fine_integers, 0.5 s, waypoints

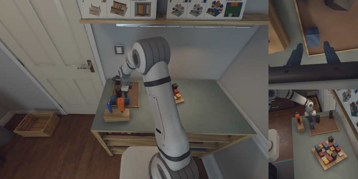R 551 219 131, 0 0 -100, 99 -11 0, 47. Base. Camera 5 151 755, 69 1 -72, 1 -100 0
55144,21853,13093,23390,20909,23,4712,0,0,0

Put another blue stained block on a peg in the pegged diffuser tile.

55253,21835,8307,23220,21110,40,4712,15,-1,0
